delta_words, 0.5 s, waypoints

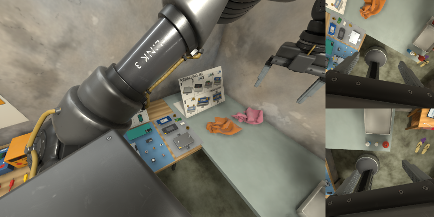R 563 267 -74, 0 100 0, 70 0 -72, 110. L 350 221 308, 0 100 0, 70 0 -72, 101. Base. Head 46 44. Camera 713, 0 69 72, 100 0 0

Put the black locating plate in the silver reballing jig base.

R left 2 up 1 away 1 tipaway 0 L left 155 down 36 away 106 cw 4 close 31
